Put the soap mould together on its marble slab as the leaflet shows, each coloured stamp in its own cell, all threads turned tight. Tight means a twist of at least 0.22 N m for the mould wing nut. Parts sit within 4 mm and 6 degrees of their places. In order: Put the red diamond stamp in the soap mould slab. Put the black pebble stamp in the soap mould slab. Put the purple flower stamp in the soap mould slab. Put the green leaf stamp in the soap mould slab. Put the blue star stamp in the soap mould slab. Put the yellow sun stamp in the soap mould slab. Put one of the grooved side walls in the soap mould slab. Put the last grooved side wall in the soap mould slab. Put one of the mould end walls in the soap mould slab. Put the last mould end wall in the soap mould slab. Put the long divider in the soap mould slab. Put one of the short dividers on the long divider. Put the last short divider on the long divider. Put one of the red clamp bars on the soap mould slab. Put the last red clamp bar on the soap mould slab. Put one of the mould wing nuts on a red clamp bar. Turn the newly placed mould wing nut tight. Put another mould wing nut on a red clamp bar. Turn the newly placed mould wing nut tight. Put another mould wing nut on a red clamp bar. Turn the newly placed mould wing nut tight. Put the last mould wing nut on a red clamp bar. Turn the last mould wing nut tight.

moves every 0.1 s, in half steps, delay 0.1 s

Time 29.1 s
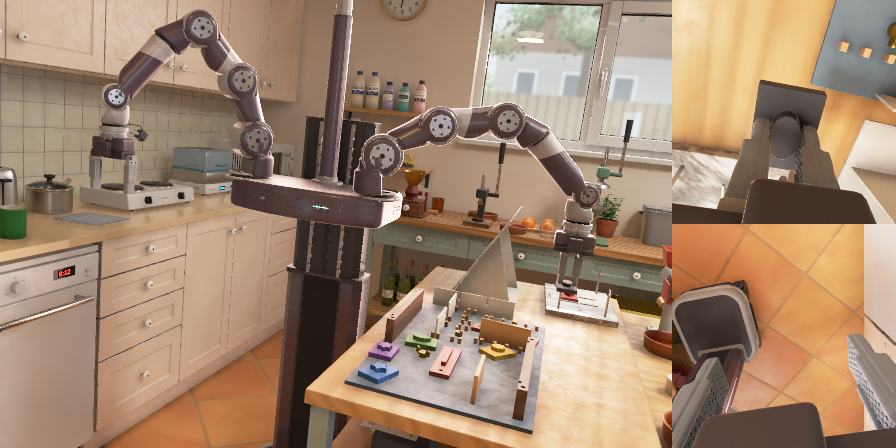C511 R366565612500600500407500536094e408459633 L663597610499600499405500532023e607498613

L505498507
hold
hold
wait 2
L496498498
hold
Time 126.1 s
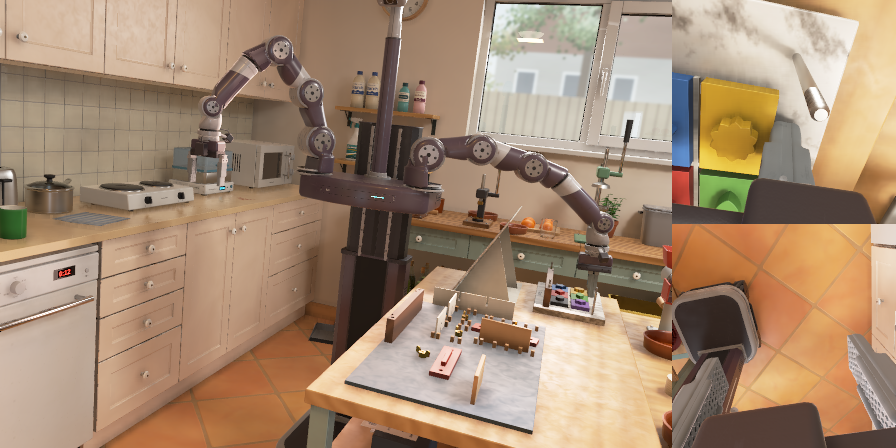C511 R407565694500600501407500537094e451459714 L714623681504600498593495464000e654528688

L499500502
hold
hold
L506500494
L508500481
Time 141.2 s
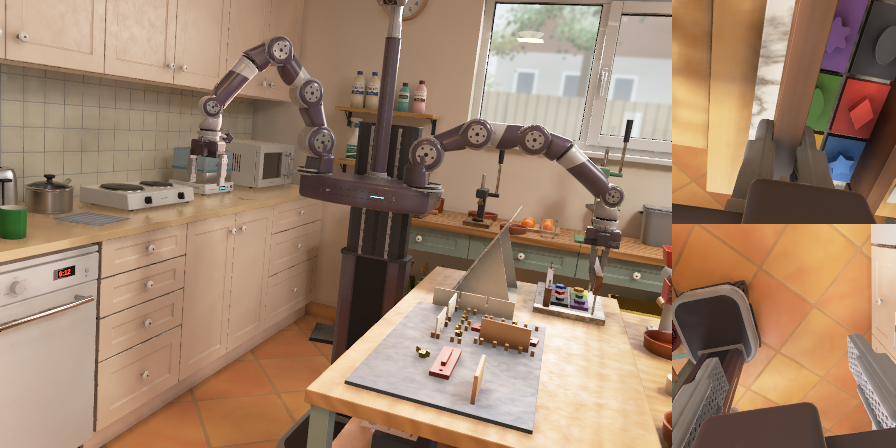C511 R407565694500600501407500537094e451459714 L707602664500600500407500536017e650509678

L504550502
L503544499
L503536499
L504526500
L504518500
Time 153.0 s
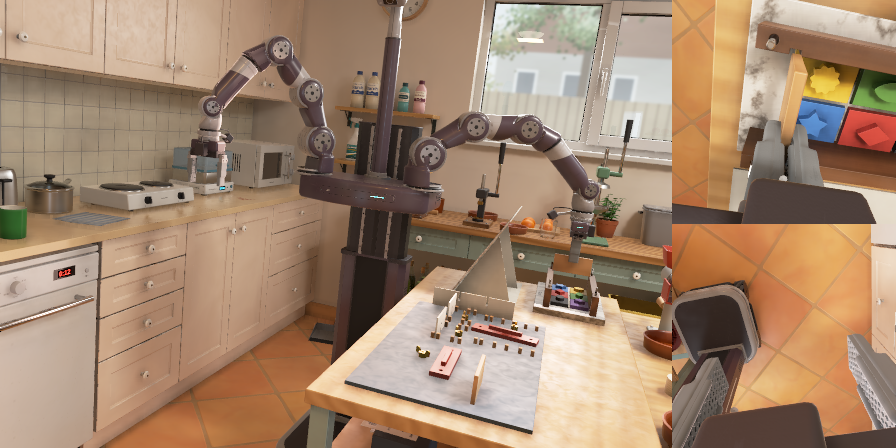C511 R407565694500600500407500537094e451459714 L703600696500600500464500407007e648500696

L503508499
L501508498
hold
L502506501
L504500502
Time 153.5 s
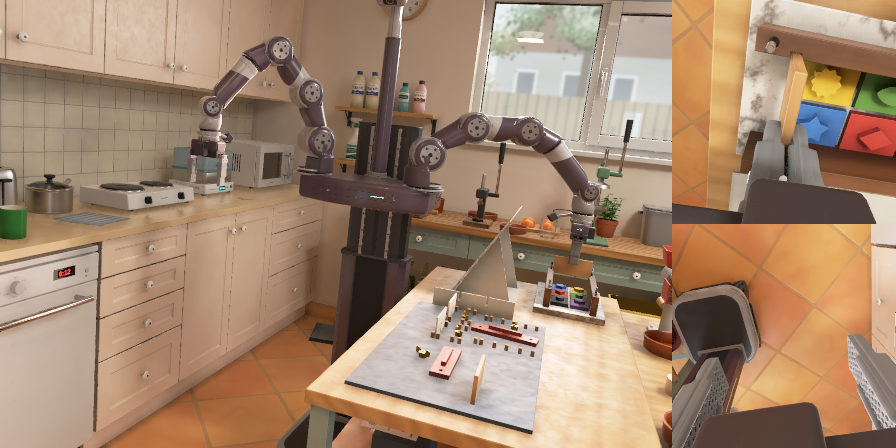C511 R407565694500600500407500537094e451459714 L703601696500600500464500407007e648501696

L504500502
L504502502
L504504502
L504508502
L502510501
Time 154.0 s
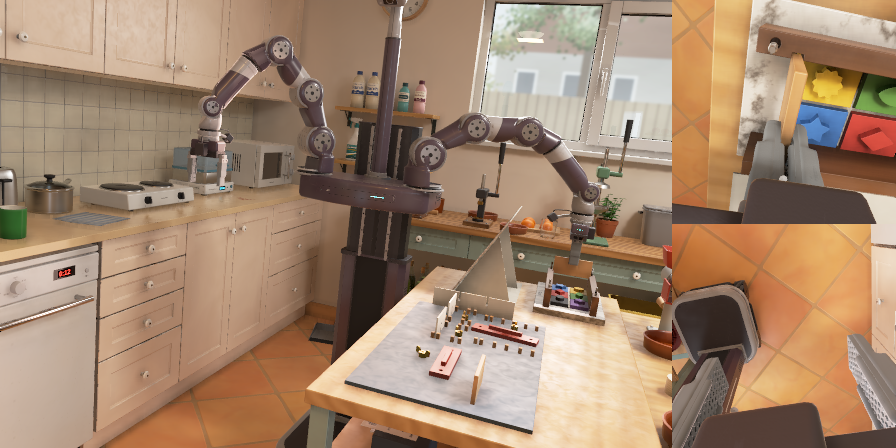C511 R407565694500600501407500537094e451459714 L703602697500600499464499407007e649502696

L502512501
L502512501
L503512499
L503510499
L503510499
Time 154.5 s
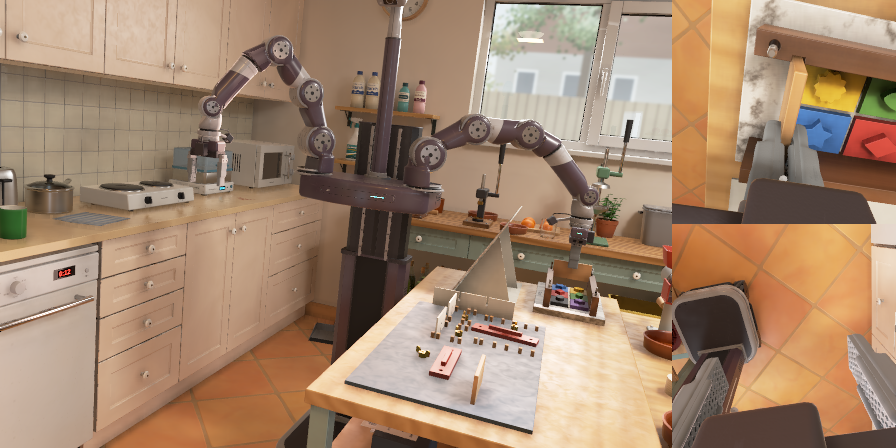C511 R407565694500600500407500537094e451459714 L703605697500600500464500407007e649504696

L502512501
L502512501
L503512499
L503510499
L503510499
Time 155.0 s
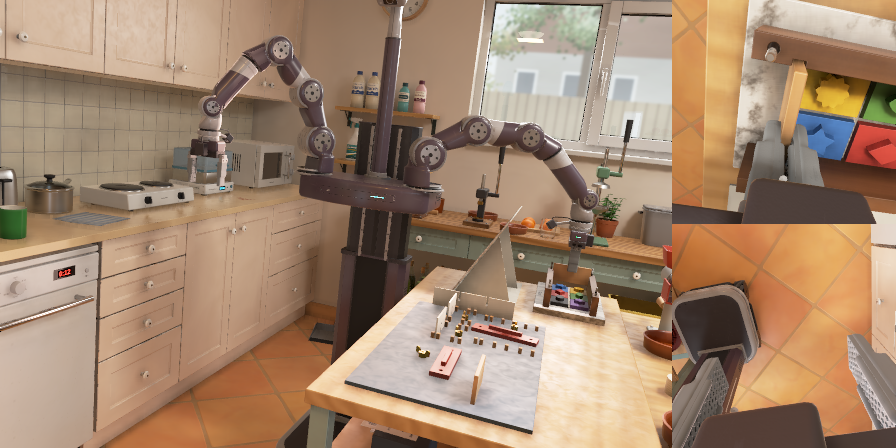C511 R407565694500600500407500537094e451459714 L703608697500600500464500407007e650506696

L502512501
L502512501
L502512501
L503510499
L503510499
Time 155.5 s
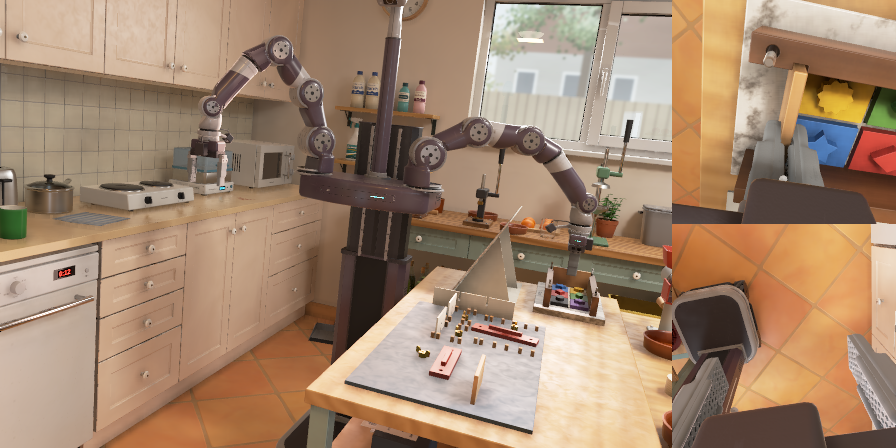C511 R407565694500600500407500537094e451459714 L703611697500600500464500407007e650509696

L503510499
L502512501
L502512501
L501512498
L503510499
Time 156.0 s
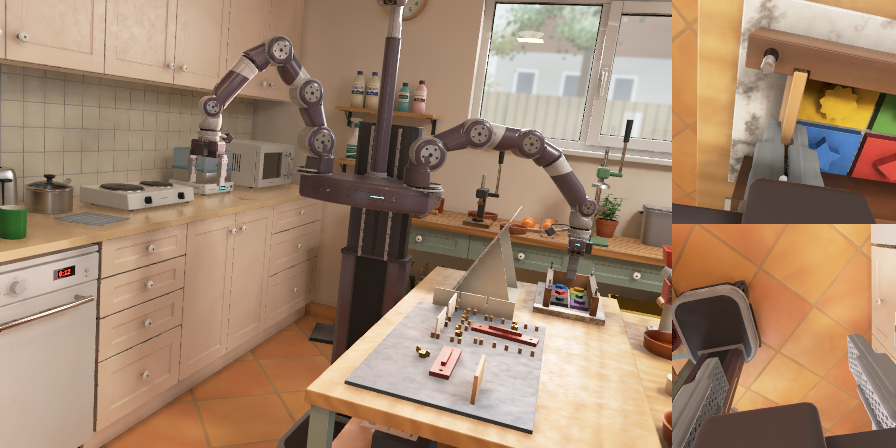C511 R407565694500600500407500537094e451459714 L703614697500600500464500407007e651511696

L503508499
hold
hold
L504502500
hold
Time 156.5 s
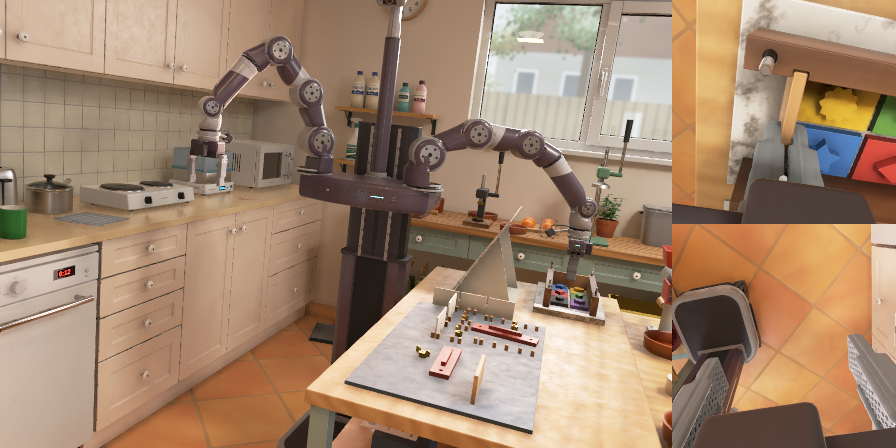C511 R407565694500600500407500537094e451459714 L703614697500600500464500407007e651511696

L503502499
hold
L500502500500500500510
hold
L503502499
hold
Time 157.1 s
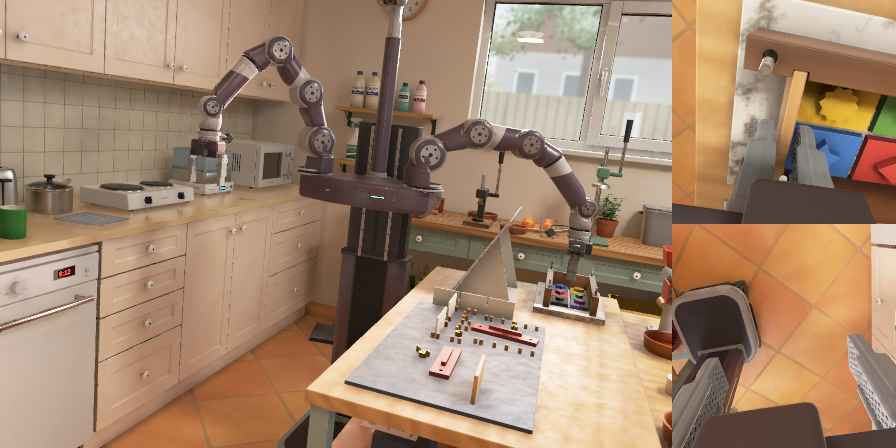C511 R407565694500600500407500537094e451459714 L703614697500600500464500407017e651511696

hold
L500492500
L500482500
L502460501
L502438501
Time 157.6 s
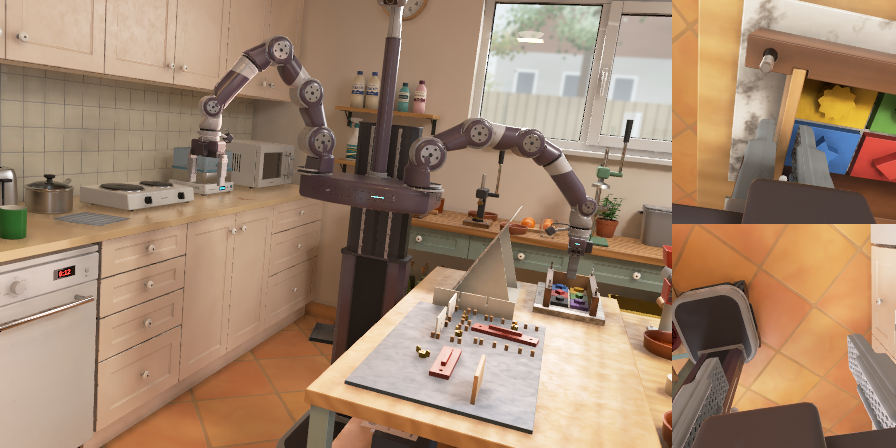C511 R407565694500600500407500537094e451459714 L703611697500600500464500407017e650507696

L500438500
L501454498
L503476499499498502500
L503492499
hold
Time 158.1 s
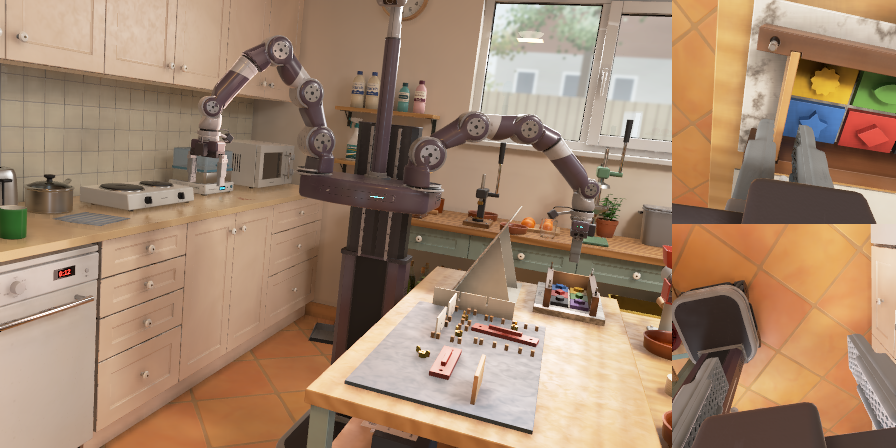C511 R407565694500600500407500537094e451459714 L703599697500600499464499407017e648499696

hold
hold
B504500500
B512499500
B523498500
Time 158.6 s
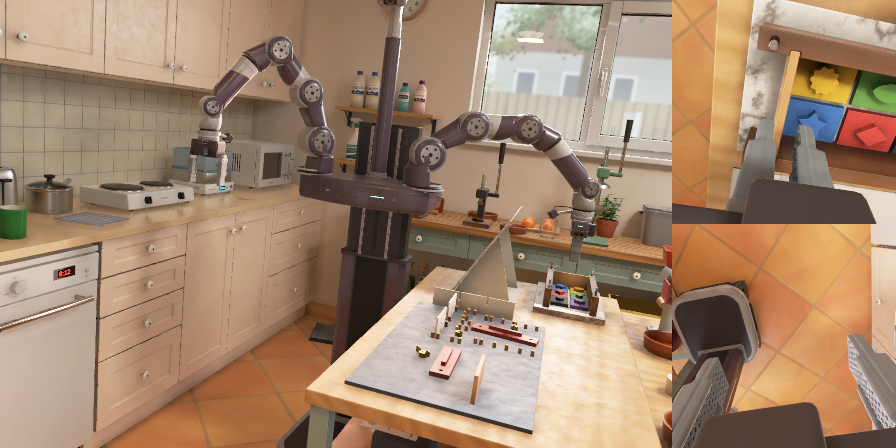C511 R407565693500600500407500537094e450459712 L703599696500600499464499407017e647499694

B534497500
B543496501
B551494502
B557493503
B561493503
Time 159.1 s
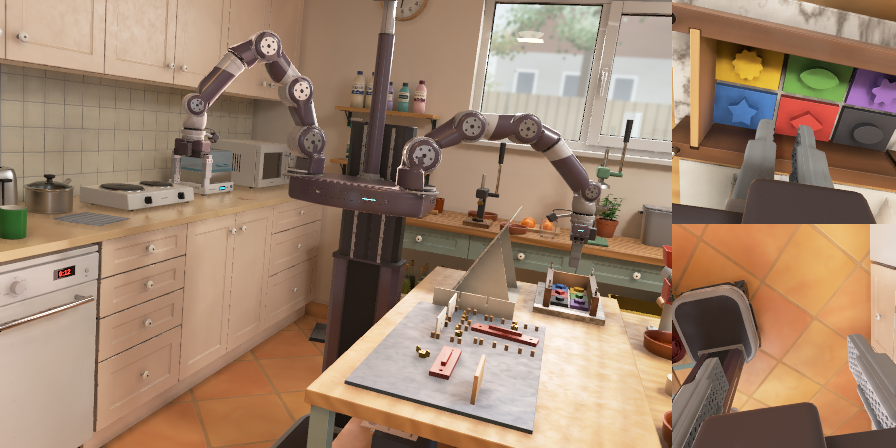C511 R397565669500600501407499537094e440459690 L692599672500600499464499407017e636499672

L496496503 B564493502
B565493501
B565494501
B563495502
B558495502
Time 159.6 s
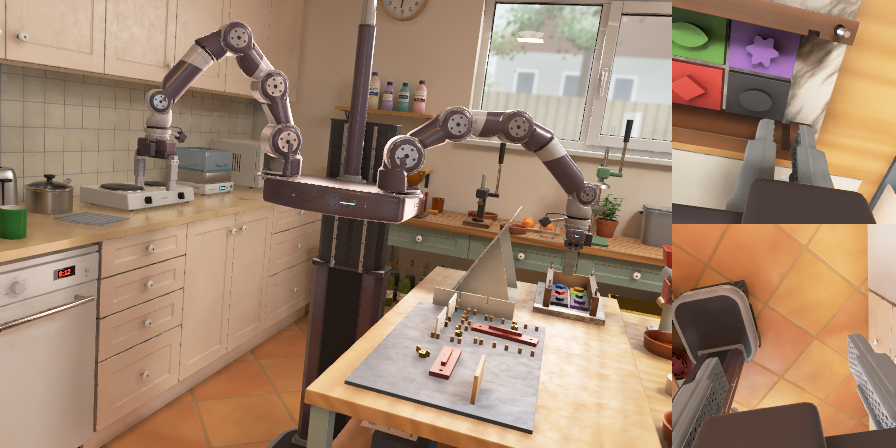C511 R380565637500600501407500537094e424459658 L676599642500600499465499406017e620500641

B551496501
B544497500
B535497500
B525498501
B515499501
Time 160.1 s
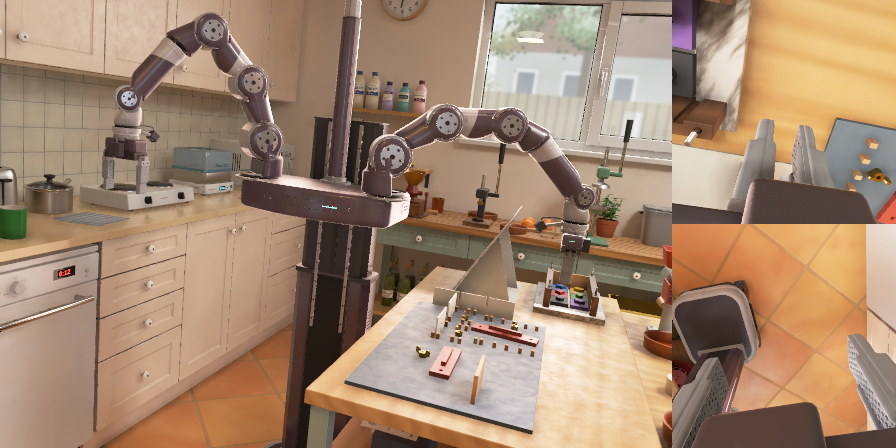C511 R370565616500600501407500536094e414459638 L666599622500600500465500406017e611500622

hold
hold
hold
hold
hold
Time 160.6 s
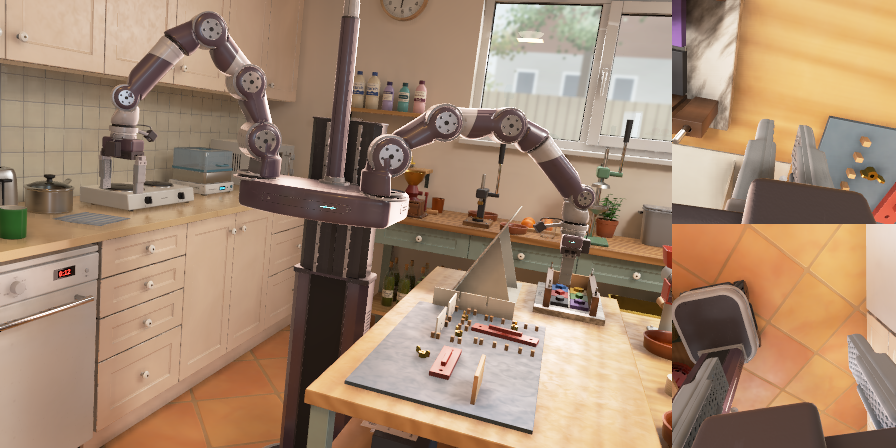C511 R370565616500600500407500536094e413459636 L666599622500600499465499406017e610500620

hold
hold
hold
hold
L485498485500506500505
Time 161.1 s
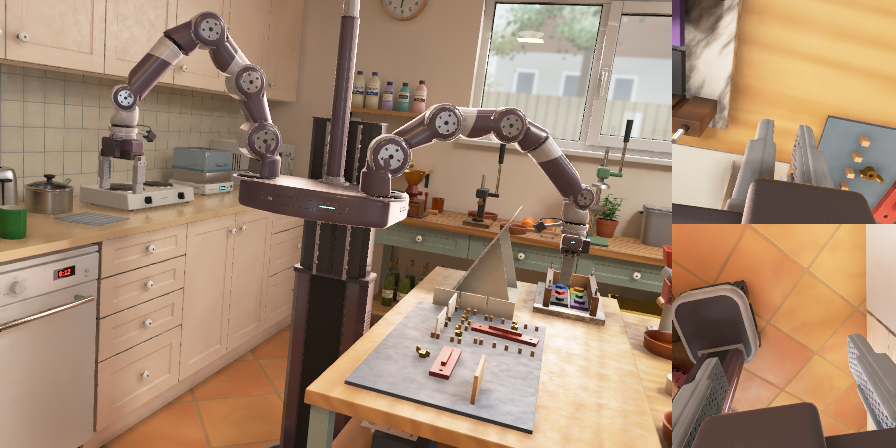C511 R370565615500600500407500536094e413459636 L666599621500600499465499406017e610500620

L467498464500516500500
L447496435500526500500
L429496412500534500500
L419496397500540500500
L417498389499544502500
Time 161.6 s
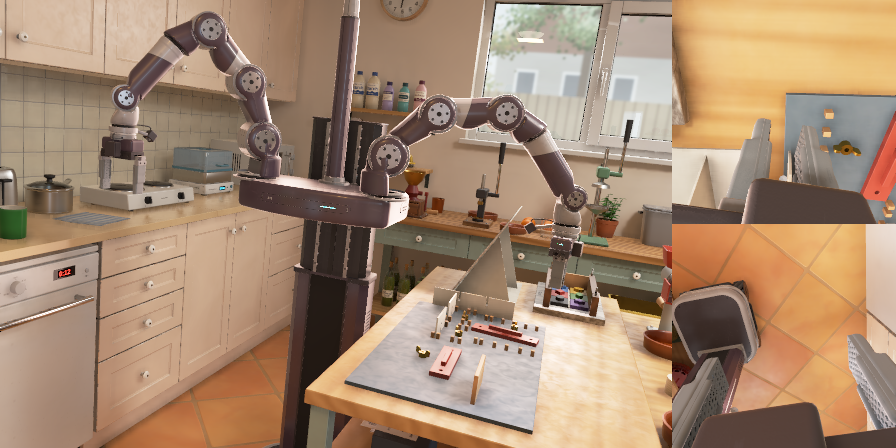C511 R370565615500600501407499536094e413459636 L651599602500600500442500418022e603490609

L418498387499544502500
L419498388499542502500
L419498388499542502500
L418500387499544502500
L419500386497544501500
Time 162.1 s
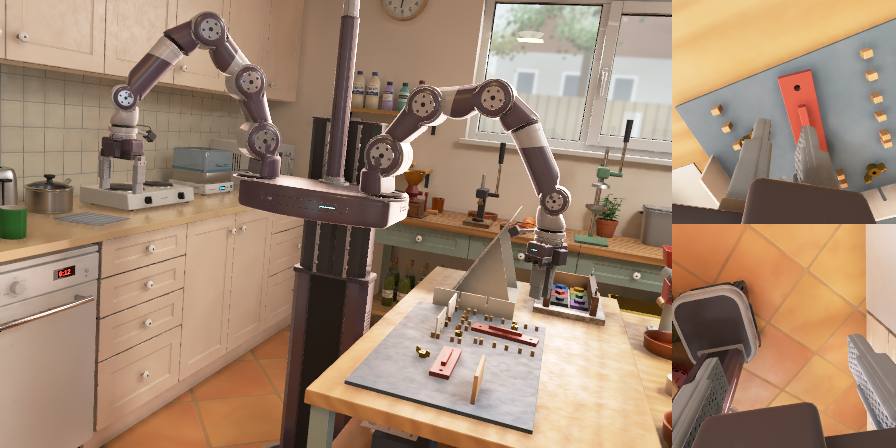C511 R370565615500600501407499536094e413459636 L629599571500600500414500448022e592485590

L420498387497544501500
L420498387499542502500
L420498387499542502500
L420500387497544501500
L423500386496544503500
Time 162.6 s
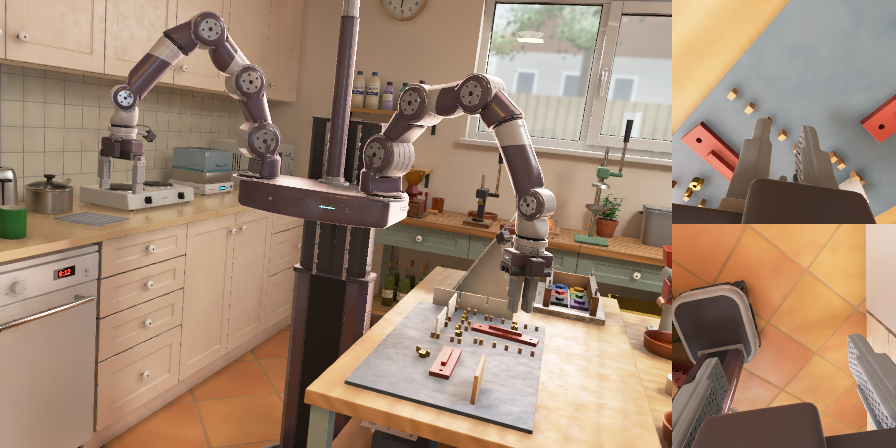C511 R370565615500600501407499536094e413459636 L607599539501600500401501487022e578486572

L423498386498542504500
L423498386499542502500
L424502388497542501500
L429508396497538501500
L445522420497530501500
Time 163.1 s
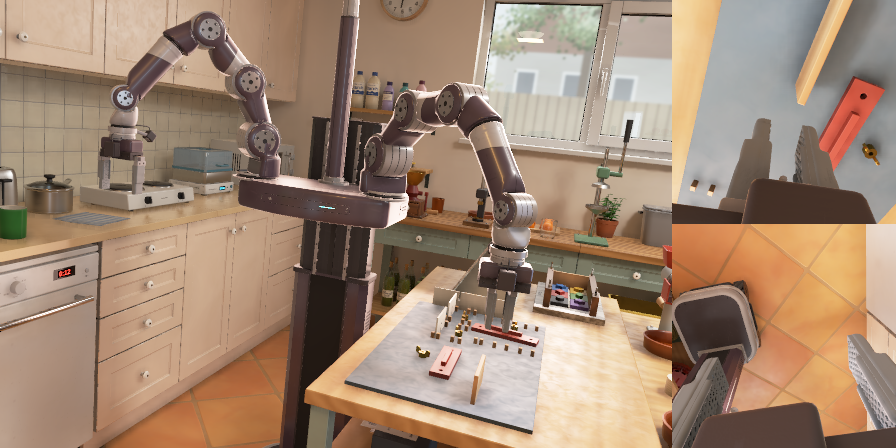C511 R370565615500600501407500536094e413459636 L588600511500600501403500523022e568493558

L465536447497520501500
L483538473497510501500
L495532493
L500516500
hold
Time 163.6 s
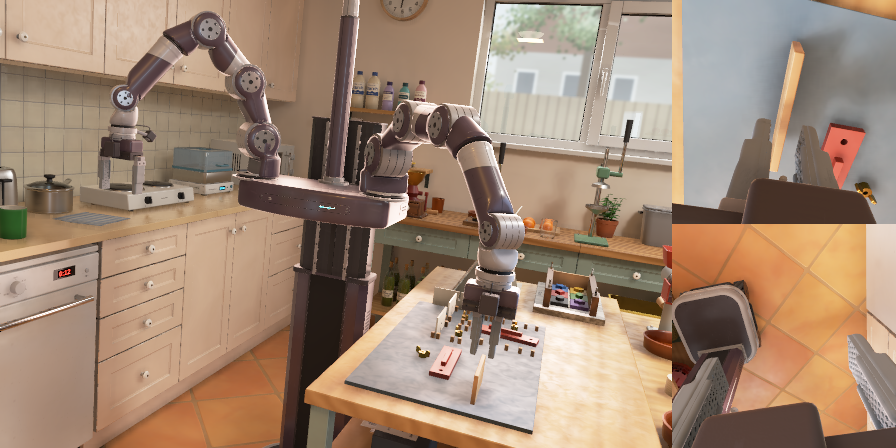C511 R370565615500600501407500536094e413459636 L581608501499600500406499535022e563505550

L500498500
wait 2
L501498503
L501502503
L500510500500502500500
L499518497
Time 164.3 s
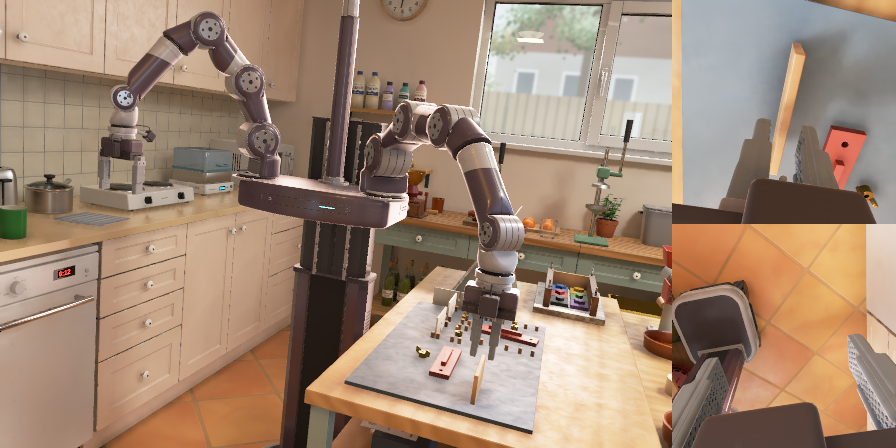C511 R370565615500600501407500536094e413459636 L581609501499600500406500535022e563506550

L498528499
L498530499
L499528502
L499520502
L499512502
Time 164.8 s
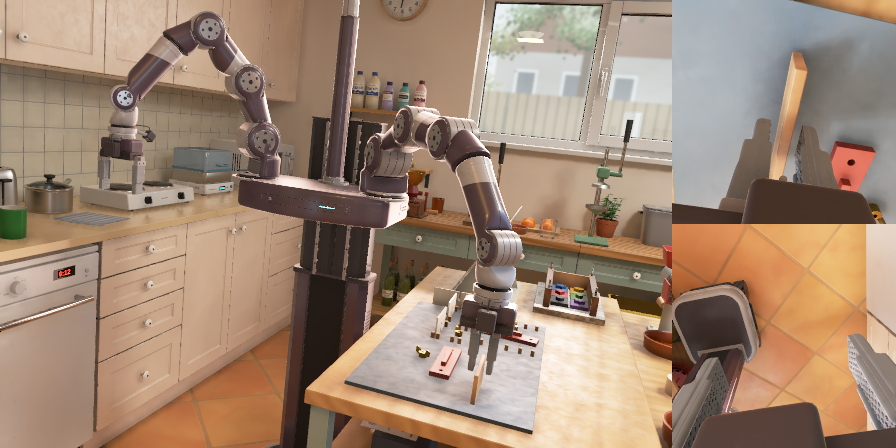C511 R370565615500600501407500536094e413459636 L581616500499600500407499536022e563511549

L501508503
hold
hold
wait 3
L499496502
L496494503
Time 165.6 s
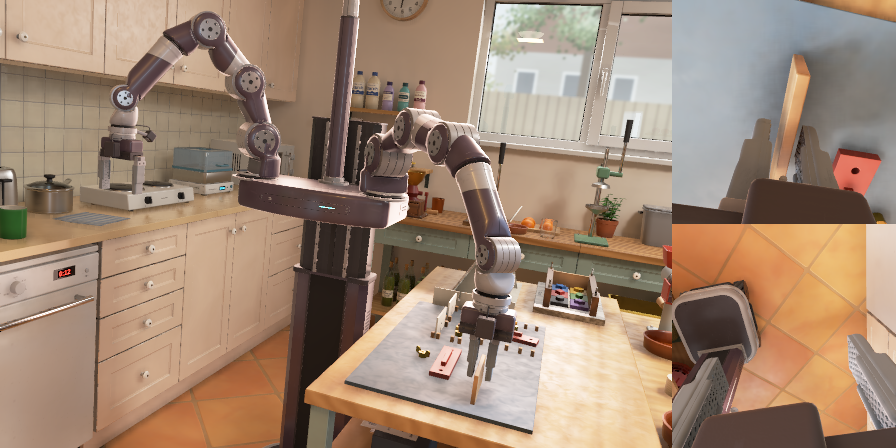C511 R370565615500600501407500536094e413459636 L581619500499600500407500536022e564513548

hold
hold
hold
L501498503500500500478
hold
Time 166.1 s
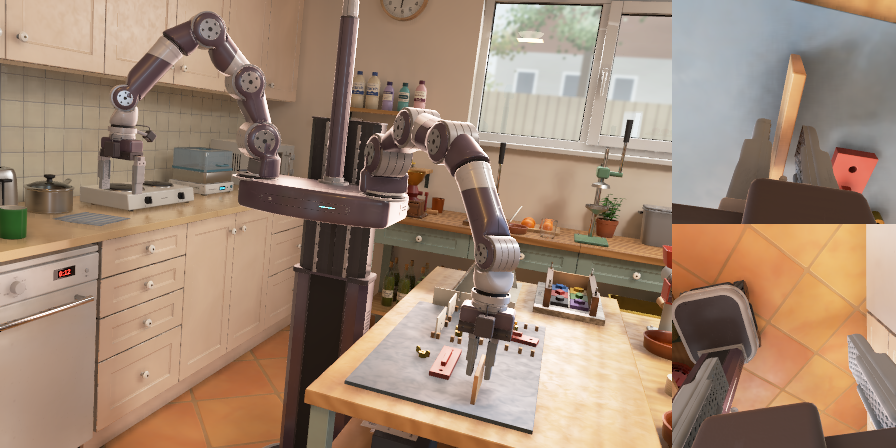C511 R370565615500600501407500536094e413459636 L581618500499600500407500536020e563513548

hold
hold
L499492502
L501480503
L501458503
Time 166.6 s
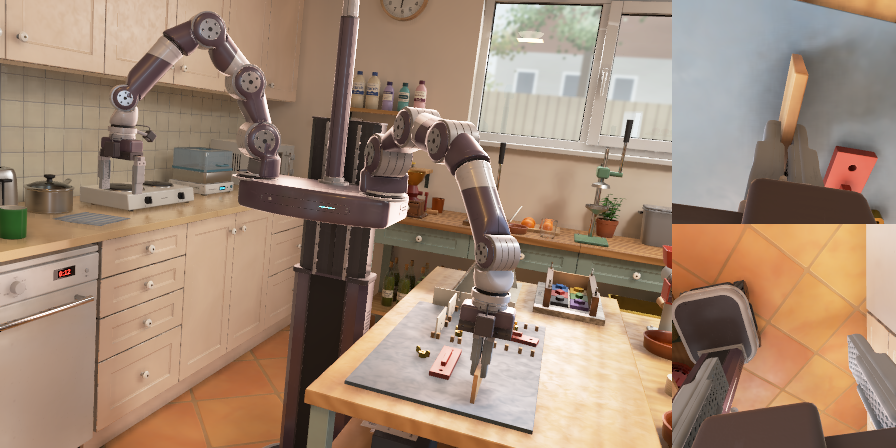C511 R370565615500600501407500536094e413459636 L581617500499600500407500536007e563512548

L501432503
L500414504
L503408506502498501500
L516416517502490501500
L538436539502474501500
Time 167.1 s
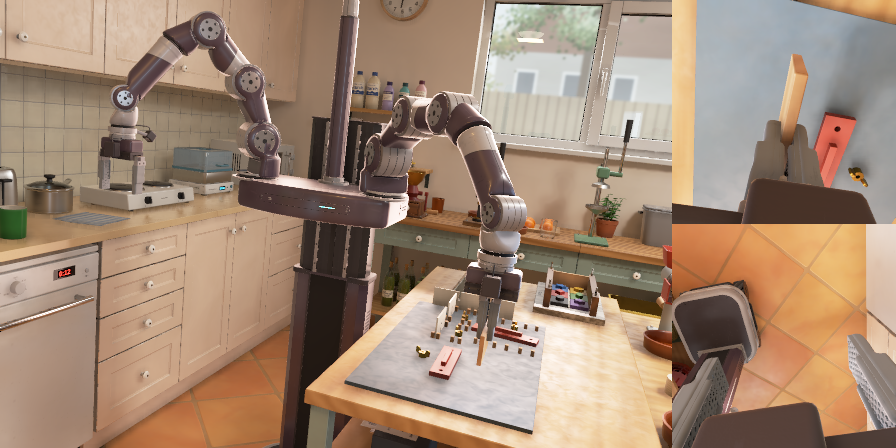C511 R370565615500600501407500536094e413459636 L582595502500600499405500533007e563495554

L561460560502456501500
L583482579500442500500
L594494592500436500500
L598498596502432501500
L597500598503432499500
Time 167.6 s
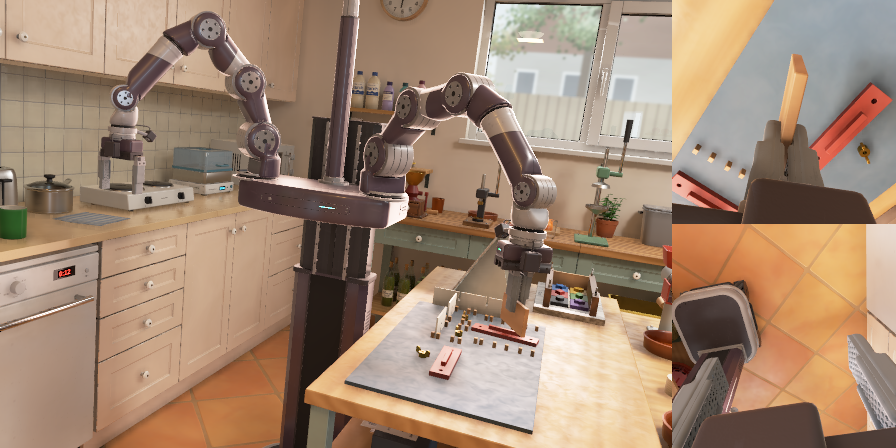C511 R370565615500600501407500536094e413459636 L604590523498600499402498480007e575486566

L595498597503432499500
L595498597501430498500
L598498596501430498500
L596500595503432499500
L594500592503436499500
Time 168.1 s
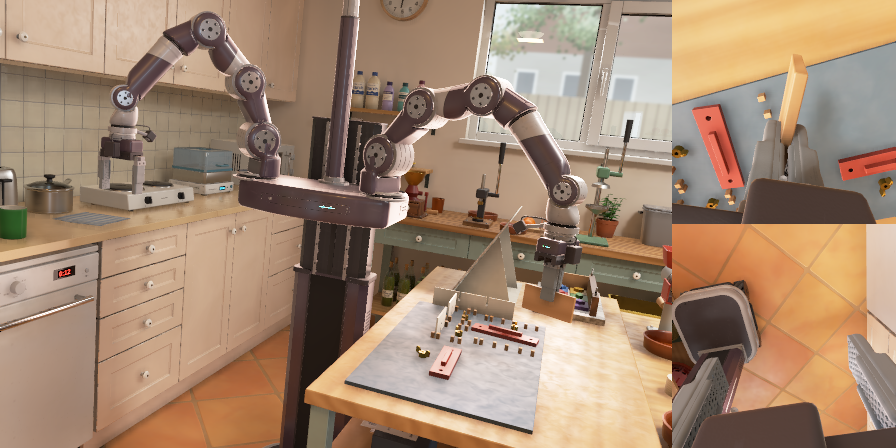C511 R370565615500600501407500536094e413459636 L631590549499600499435498424007e589487580

L583498579501444498500
L559498559501458498500
L535500537501474498500
L515498515
hold
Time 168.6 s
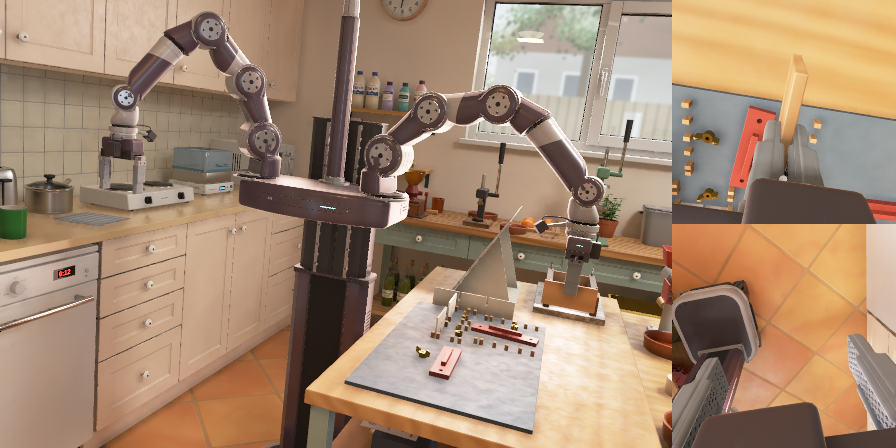C511 R370565615500600501407500536094e413459636 L645591562499600499463499407007e597489588

hold
hold
L499498502
hold
B496500500
B487501500
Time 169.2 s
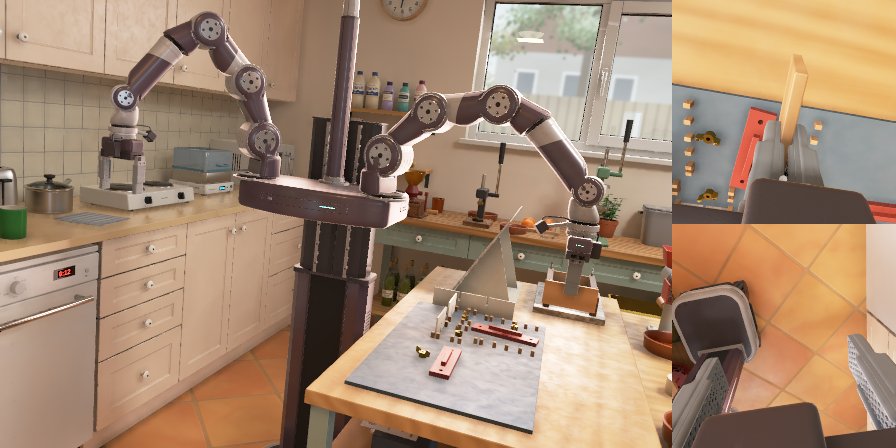C511 R370565615500600501407500536094e413459637 L645591562499600499463499407007e597489589

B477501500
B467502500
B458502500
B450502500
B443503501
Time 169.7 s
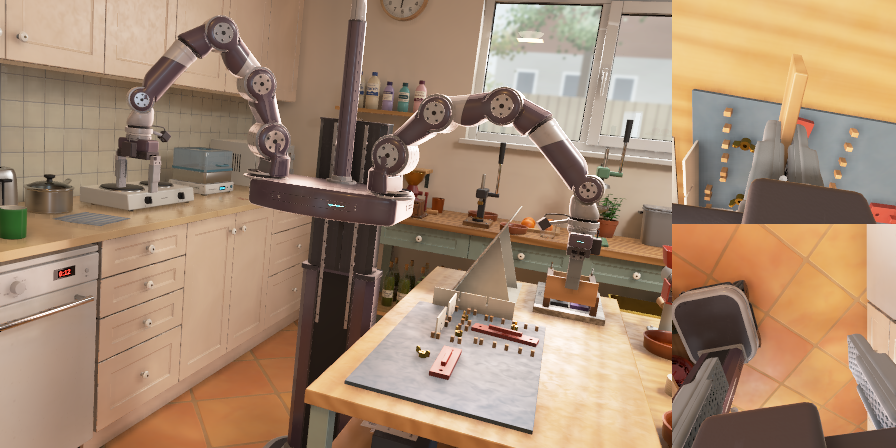C511 R378565634500600501407500536094e422459655 L653591581499600499463499407007e605489607

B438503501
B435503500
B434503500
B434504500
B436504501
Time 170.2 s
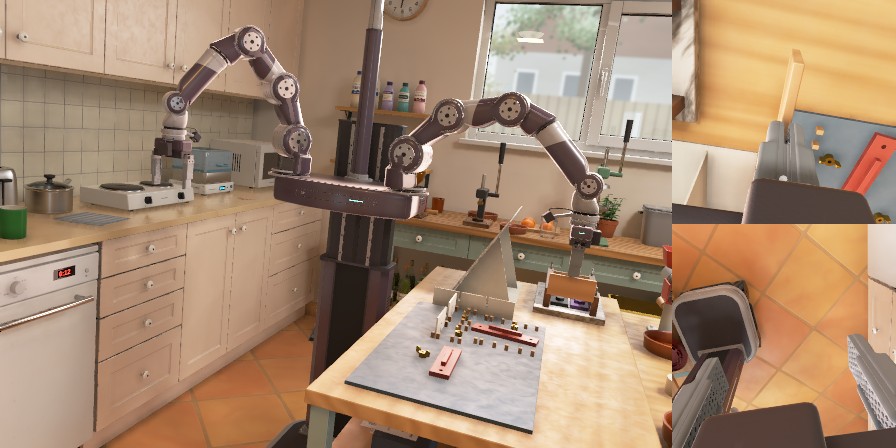C511 R393565666500600501407500536094e436459687 L668590613499600499463499407000e620489639

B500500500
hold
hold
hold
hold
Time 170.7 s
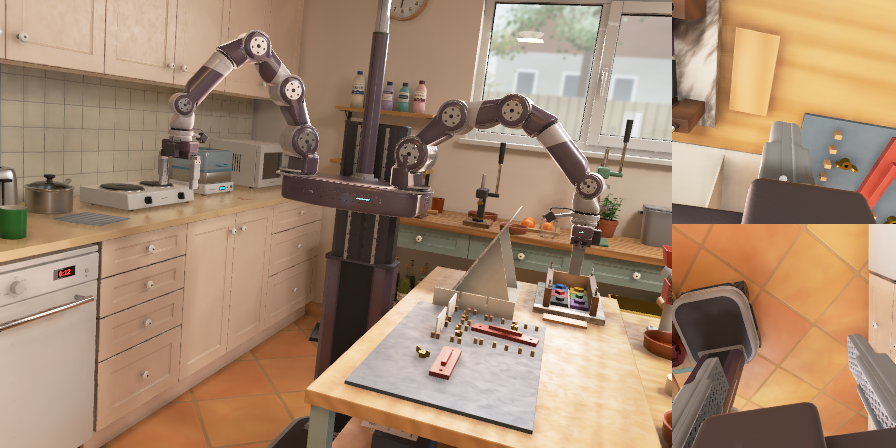C511 R390568658501600503407500536094e434461684 L664591606500600502463502407000e619489637

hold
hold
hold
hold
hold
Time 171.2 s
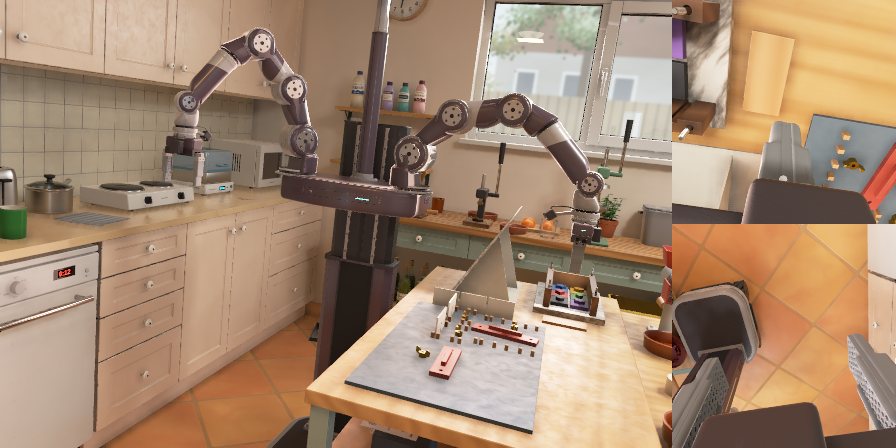C511 R394564668499600500407499536094e436459687 L669590615499600498463498407000e620489639

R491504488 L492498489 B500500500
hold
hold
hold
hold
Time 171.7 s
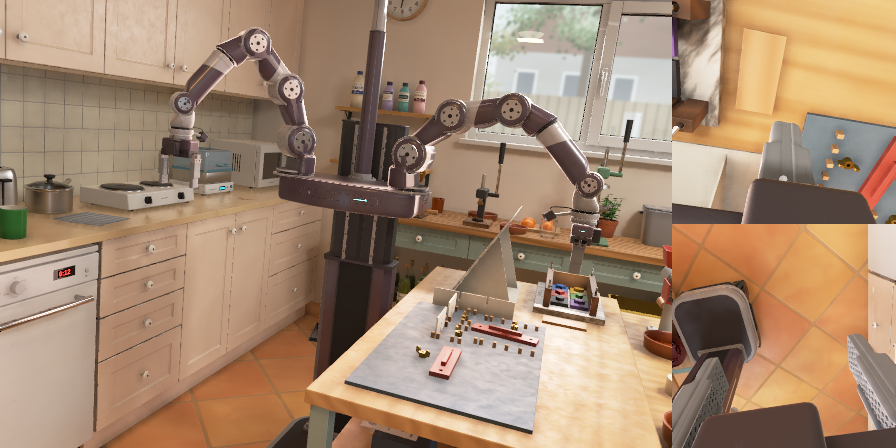C511 R393565667500600500407500536094e436459687 L668590615499600499463499407000e620489639

L497502496500500500540
R497502496 L501514503500500500540
L507530513501500498540
L514556524501500498527
L520578531
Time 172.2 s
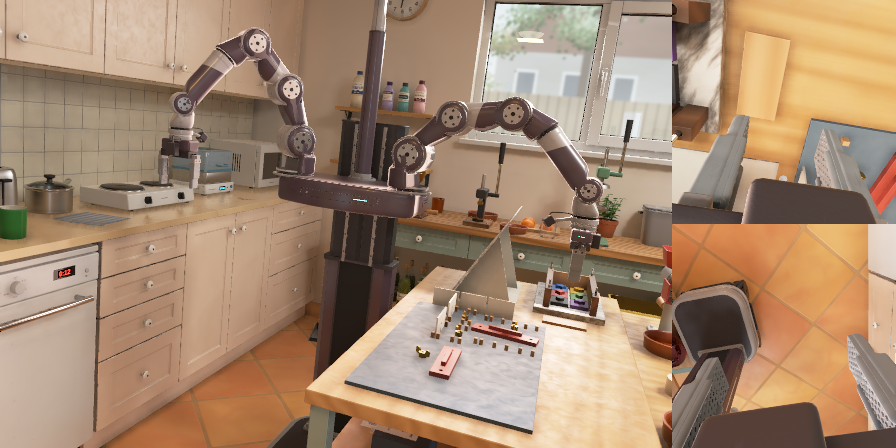C511 R393565666500600501407500536094e436459687 L670598616499600500463500407067e623494640

L517584527
L512576520
L506554510
L500532504499502497500
L499514502
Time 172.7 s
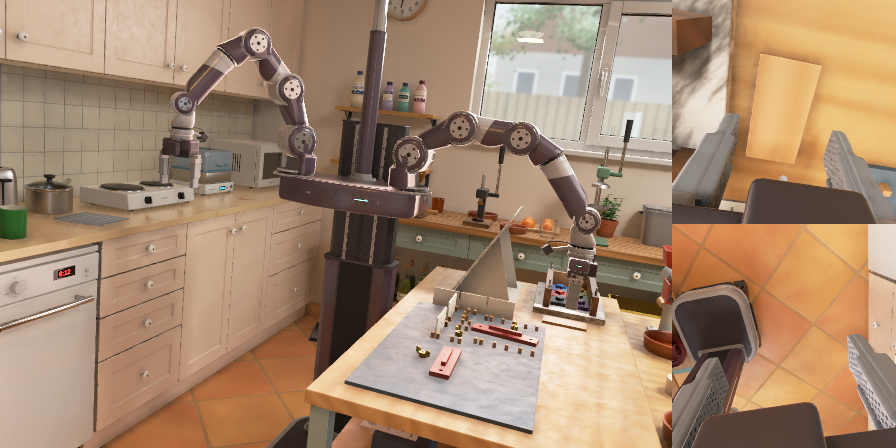C511 R393565666500600501407500536094e436459687 L673616621500600500463500407067e628508640

hold
hold
hold
L498508504
L498522504
L499536506
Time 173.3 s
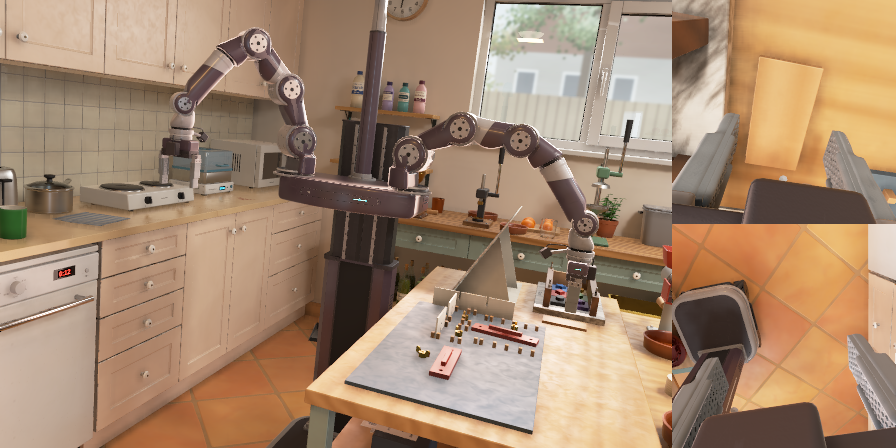C511 R393565666500600501407500536094e436459687 L673618621500600500462500407067e629510640

L499544506
L498540504
L499528502
L499516502
L499508502
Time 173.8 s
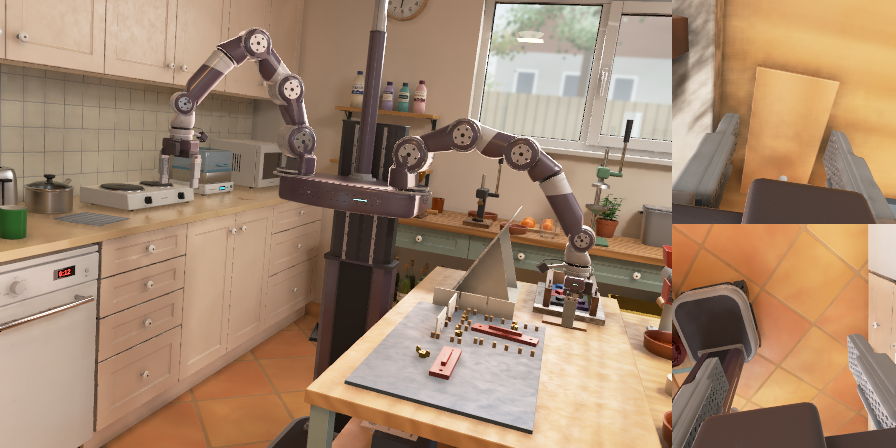C511 R393565666500600501407500536094e436459687 L673628622500600500462500407067e630517640

L500500500
L500500500500500500460
L500500500500500500460
L500500500500500500460
L497500501500500500490
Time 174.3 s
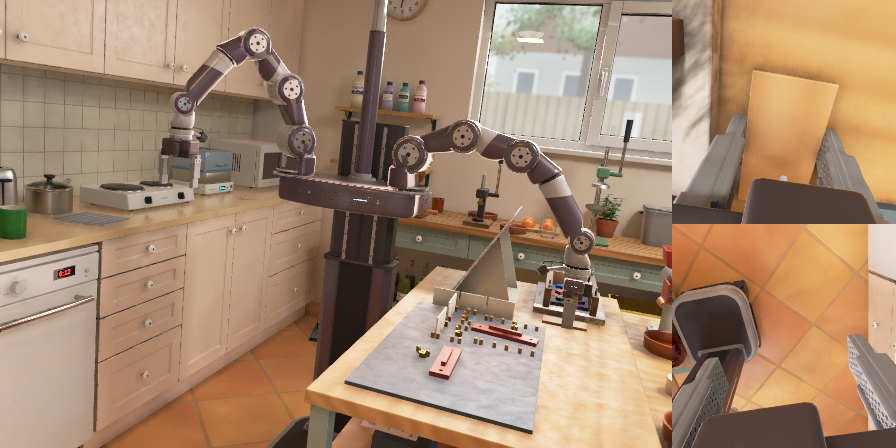C511 R393565666500600501407500536094e436459687 L673629622500600499462499407055e630519640

L497500501500500500490
L497500501500500500490
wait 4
L499486502
L499466502
L500438500
